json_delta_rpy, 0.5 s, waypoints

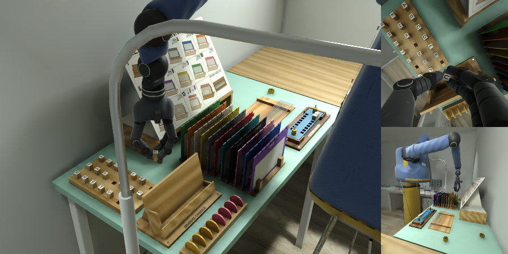R 624 155 158, 2 4 -100, -50 -87 -4, 6, tips 0 -14 176, 15 13 177, -15 15 178. Base. Camera -74 765 856, 56 -61 -56, -74 -67 0

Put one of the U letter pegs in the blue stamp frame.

{"arm": {"position": {"x": -35.6, "y": -131.9, "z": 48.9}, "rotation": {"roll": 0.7, "pitch": 0.2, "yaw": -43.9}, "grip": 0.00, "thumb": {"thumb_x": 0.0, "thumb_y": 2.3, "thumb_z": -1.5}, "index": {"index_x": 0.0, "index_y": -0.3, "index_z": -0.2}, "middle": {"middle_x": 0.0, "middle_y": -4.5, "middle_z": -1.7}}}
